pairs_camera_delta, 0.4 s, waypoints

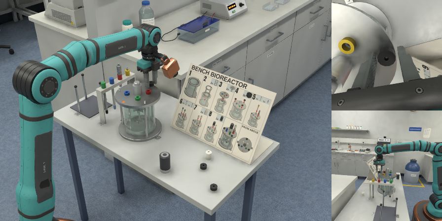R -65 -122 1772, 2 83 55, 71 -40 58, 35. Camera 1072, -3 -84 -55

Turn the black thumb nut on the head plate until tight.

position x=+0 y=+0 z=+0 rotation rx=-1.2 ry=-51.5 rz=-34.6
